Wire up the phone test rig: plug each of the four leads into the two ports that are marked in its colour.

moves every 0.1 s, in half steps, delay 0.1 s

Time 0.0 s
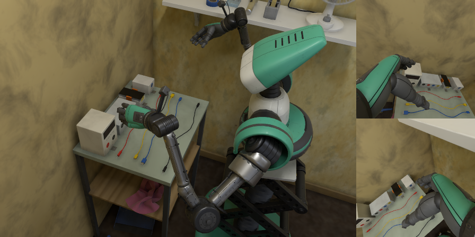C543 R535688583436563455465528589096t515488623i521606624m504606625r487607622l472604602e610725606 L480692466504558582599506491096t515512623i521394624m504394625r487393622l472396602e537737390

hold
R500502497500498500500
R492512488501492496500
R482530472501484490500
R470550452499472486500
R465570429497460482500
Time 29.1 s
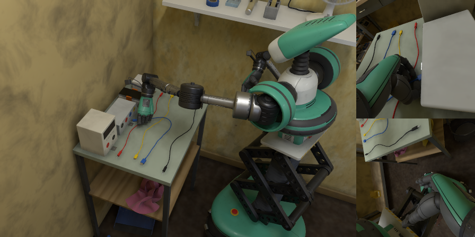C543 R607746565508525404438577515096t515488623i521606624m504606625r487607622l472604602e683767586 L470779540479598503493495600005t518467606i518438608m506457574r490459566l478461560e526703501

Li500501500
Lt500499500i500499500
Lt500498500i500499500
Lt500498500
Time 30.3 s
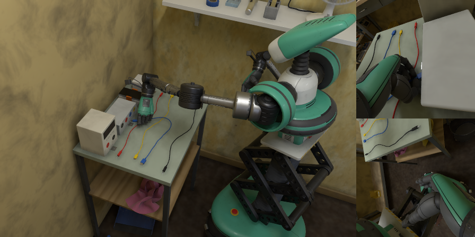C543 R607746565508525404438577515096t515488623i521606624m504606625r487607622l472604602e683767586 L470779540479598503493495600000t518461607i518437607m506457574r490459566l478461560e526703501

Lt500500498i500504499m500500497r500500497l501500497
hold
Lm500500497r500500497
Lm500500497r500500497l500500498
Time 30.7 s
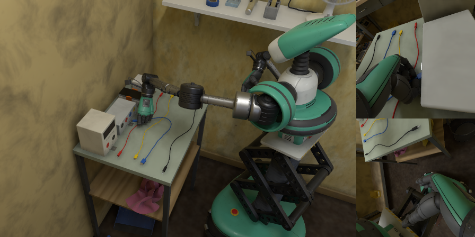C543 R607746565508525404438577515096t515488623i521606624m504606625r487607622l472604602e683767586 L470779540479598503493495600000t518462605i518438607m506456572r490459564l479461557e526703501

Lt500499500m500500497r500500497l500500498
Lm500500497r500500497l500500498
Lm500500497r500500497l500499498
Lm500500497r500499498l500499498
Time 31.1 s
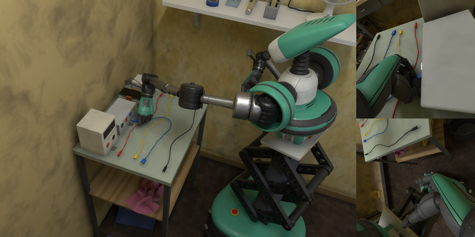C543 R607746565508525404438577515096t515488623i521606624m504606625r487607622l472604602e683767586 L470779540479598503493495600000t518462605i518439607m506456569r490460561l479461555e526703501

Lm500500497r500499498
Lm500499498l500499498
Lr499499499
hold
hold
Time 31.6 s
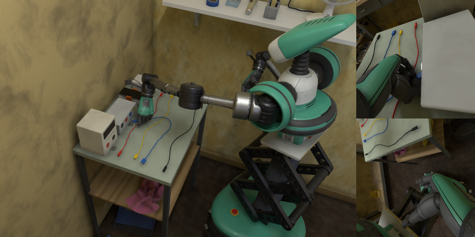C543 R607746565508525404438577515096t515488623i521606624m504606625r487607622l472604602e683767586 L470779540479598503493495600000t518461605i518439607m506455565r490458558l478459552e526703501

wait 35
Lt500501500i500502499m500500501r500500501l500500501
Lt500505501i500499500m500501505r500500503
Lt500508502i500497501m500500506r500501504l500501504
Lt500508502m500500506r500502507
Li499498502m500500506
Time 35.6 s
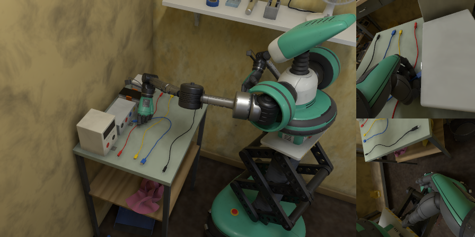C543 R607746565508525404439577515096t515488623i521606624m504606625r487607622l472604602e683767586 L470779540479598504493495600005t518467606i518437607m506456570r490459561l478459554e526703501

Lt500502500i499498502l500500502
L501496498t500501500
L504488498l501500502
L507470498i499498501
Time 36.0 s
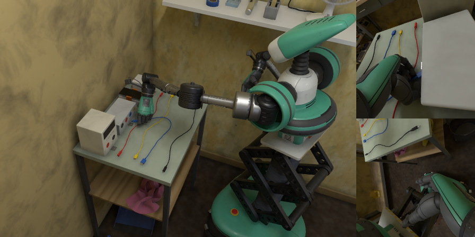C543 R607747565508525404439577515096t515488623i521606624m504606625r487607622l472604602e683767586 L470779540479598504493495600008t518470606i518436608m506456574r490460566l478460557e526703501

L511452499
L511450499i500501500l500501501
L508464496i500501499
L504482498
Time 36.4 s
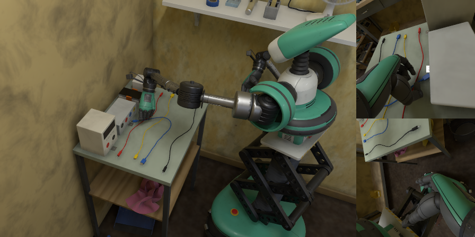C543 R607746565508525404438577515096t515488623i521606624m504606625r487607622l472604602e683767586 L472770540479598504493495600009t518470607i517435609m506456574r490460566l478460558e525698497

L500492500l501500501
hold
hold
L500510500
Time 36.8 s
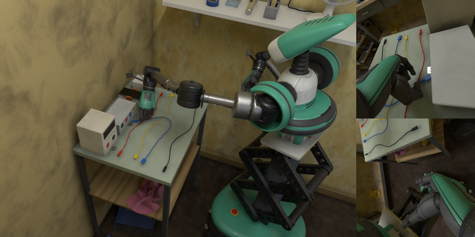C543 R607747565508525404439577515096t515488623i521606624m504606625r487607622l472604602e683767586 L472769540479598504493495600009t518470607i518436608m506456574r490460566l479461559e525697497

L497520500
L494534500
L492538501500502497500
L493538502
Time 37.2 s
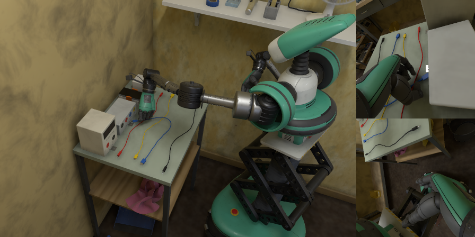C543 R607746565508525404439577515096t515488623i521606624m504606625r487607622l472604602e683767586 L471774540479598504493495600009t518470607i518436608m506456574r490460566l479461559e525699498

L495528503500500500500
L496520502
L497512500
hold
